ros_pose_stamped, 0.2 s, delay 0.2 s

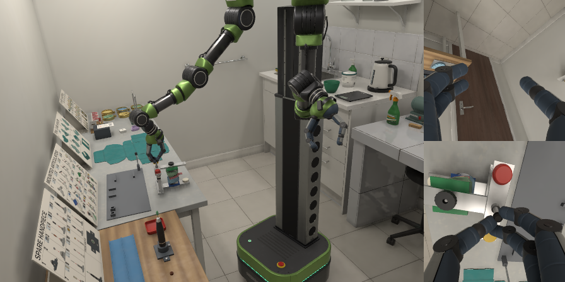R 638 -239 965, 9 0 -100, 99 -8 9, 0, tips 0 -5 144, 12 14 146, -12 -1 144. L 388 562 1228, 41 46 -79, -38 87 31, 67, tips 0 42 145, 12 -42 147, -12 -41 147. Base. Camera 1247 1199 1705, -50 -77 -40, -81 58 -8
right_pose: {position: {x: 0.6384, y: -0.2385, z: 0.9647}, orientation: {x: 0.733, y: 0.679, z: 0.031, w: 0.032}}
right_gripper: {position: 0.0000}
right_thumb: {thumb_x: 0.0000, thumb_y: -0.0052, thumb_z: 0.1437}
right_index: {index_x: 0.0115, index_y: 0.0140, index_z: 0.1463}
right_middle: {middle_x: -0.0115, middle_y: -0.0014, middle_z: 0.1437}
left_pose: {position: {x: 0.3882, y: 0.5621, z: 1.2278}, orientation: {x: -0.146, y: 0.934, z: 0.205, w: 0.253}}
left_gripper: {position: 0.0668}
left_thumb: {thumb_x: 0.0000, thumb_y: 0.0423, thumb_z: 0.1453}
left_index: {index_x: 0.0115, index_y: -0.0418, index_z: 0.1468}
left_middle: {middle_x: -0.0115, middle_y: -0.0414, middle_z: 0.1467}
base: {forward: 0.0000, left: 0.0000, turn_left: 0.000}

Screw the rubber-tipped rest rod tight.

right_pose: {position: {x: 0.6362, y: -0.2376, z: 0.9648}, orientation: {x: 0.808, y: 0.587, z: 0.026, w: 0.035}}
right_thumb: {thumb_x: 0.0000, thumb_y: 0.0159, thumb_z: 0.1306}
right_index: {index_x: 0.0115, index_y: -0.0108, index_z: 0.1343}
right_middle: {middle_x: -0.0115, middle_y: -0.0150, middle_z: 0.1359}
left_pose: {position: {x: 0.3880, y: 0.5621, z: 1.2279}, orientation: {x: -0.146, y: 0.934, z: 0.205, w: 0.253}}
left_gripper: {position: 0.0672}
left_thumb: {thumb_x: 0.0000, thumb_y: 0.0422, thumb_z: 0.1453}
left_index: {index_x: 0.0115, index_y: -0.0420, index_z: 0.1467}
left_middle: {middle_x: -0.0115, middle_y: -0.0417, middle_z: 0.1468}
base: {forward: -0.0001, left: 0.0000, turn_left: 0.000}
